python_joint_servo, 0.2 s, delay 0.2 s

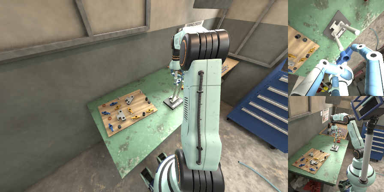R joints 43 26 76 -2 79 127, 355 -373 272, -21 -1 -98, -96 -18 20, 65, tips 0 28 103, 47 25 147, -36 18 149. Torso joints 241. Base. Head -37 47. Camera 38 161 709, 55 -42 -73, -61 -80 0
arm.servo_j([0.748, 0.457, 1.328, -0.036, 1.385, 2.221])
arm.gripper.move(0.065)
arm.move_thumb(0.000, 0.028, 0.103)
arm.move_index(0.047, 0.025, 0.147)
arm.move_middle(-0.036, 0.018, 0.149)
torso.move(0.241)
base.move(0.000, 0.000, 0.000)
head.move(-0.652, 0.815)

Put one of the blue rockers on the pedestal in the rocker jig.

arm.servo_j([0.750, 0.481, 1.316, -0.025, 1.389, 2.246])
arm.gripper.move(0.050)
arm.move_index(0.035, 0.022, 0.147)
arm.move_middle(-0.026, 0.016, 0.147)
